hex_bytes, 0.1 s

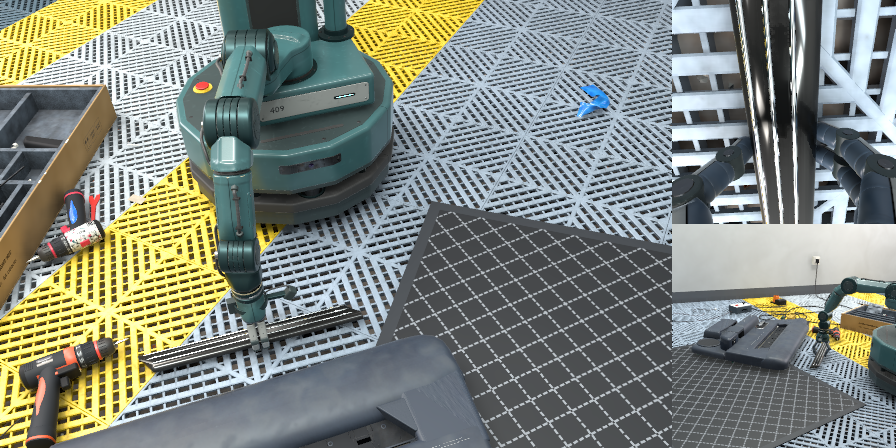R -220 1030 790, 1 100 -2, 27 -2 -96, 40, tips 0 -28 122, 10 27 123, -10 27 123. Camera 1049, -4 68 73, 100 6 0

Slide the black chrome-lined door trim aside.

800800800800800800C2A800800800800800800800800800
